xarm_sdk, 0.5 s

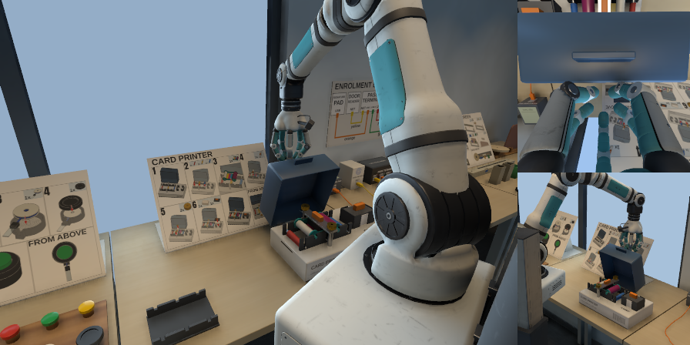R 522 -275 267, -6 2 -100, 95 30 -5, 34, tips 0 -26 147, 24 -8 146, 15 20 147, -15 20 147, -24 -8 147. Base. Camera -18 434 567, 64 -67 -37, -72 -69 1
arm.set_servo_cartesian([521.8, -275.3, 266.9, -177.3, -2.2, 107.3])
arm.set_gripper_position(185)
arm.move_thumb(0.0, -25.6, 146.9)
arm.move_index(24.4, -8.4, 146.3)
arm.move_middle(14.6, 20.1, 146.7)
arm.move_ring(-15.0, 20.3, 146.8)
arm.move_little(-24.2, -7.8, 146.9)
base.move(0.0, 0.0, 0.0)

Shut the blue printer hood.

arm.set_servo_cartesian([420.6, -240.9, 259.5, -178.1, -1.3, 107.6])
arm.set_gripper_position(186)
arm.move_thumb(0.0, -25.5, 146.9)
arm.move_index(26.8, -10.1, 147.9)
arm.move_middle(14.8, 20.3, 146.9)
arm.move_ring(-14.7, 20.4, 147.0)
arm.move_little(-24.5, -8.0, 147.0)
base.move(0.1, 0.1, 0.0)
